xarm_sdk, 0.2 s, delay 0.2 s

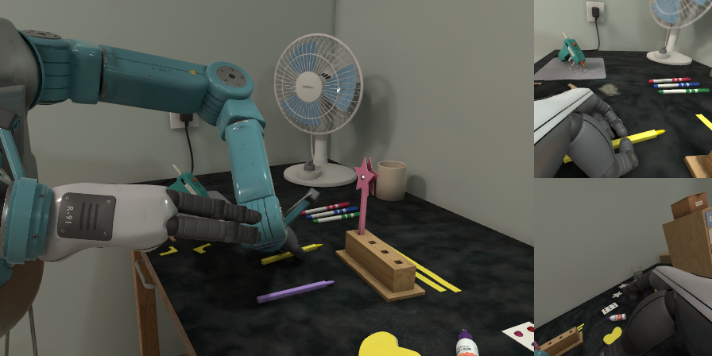R 470 38 228, 18 89 -42, 98 -12 15, 96, tips 15 -12 123, 21 106 124, 4 106 125. L 446 458 3, 41 56 -72, 80 -60 0, 0, tips 18 -35 107, 19 -55 108, 6 -44 74. Camera 685 -344 402, -33 90 -29, 94 35 0
right.set_servo_cartesian([470.5, 38.1, 227.9, 160.4, -63.4, 100.6])
right.set_gripper_position(850)
right.move_thumb(15.0, -12.0, 123.1)
right.move_index(21.2, 105.6, 124.3)
right.move_middle(4.0, 106.3, 125.3)
left.set_servo_cartesian([445.9, 457.7, 2.7, 180.0, -43.9, 53.4])
left.set_gripper_position(0)
left.move_thumb(17.6, -35.4, 106.6)
left.move_index(18.6, -55.2, 108.4)
left.move_middle(6.5, -43.8, 74.0)

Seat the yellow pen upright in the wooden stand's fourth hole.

right.set_servo_cartesian([470.5, 38.1, 227.9, 160.4, -63.4, 100.5])
left.set_servo_cartesian([446.7, 458.0, 1.8, 180.0, -44.0, 53.4])
left.set_gripper_position(4)
left.move_thumb(17.6, -36.9, 105.0)
left.move_index(18.8, -51.4, 106.8)
left.move_middle(6.6, -43.9, 67.9)
